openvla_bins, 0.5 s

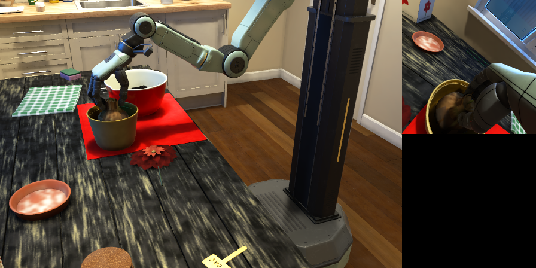R -286 -100 1245, 0 89 45, -93 17 -33, 40, tips 20 26 148, 28 86 150, 5 84 150, -16 79 145. Camera 621, 0 -89 -45

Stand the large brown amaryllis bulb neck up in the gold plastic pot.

128 149 138 127 126 127 56 128 128 128 128 128 128 128 128 128 128 128 128
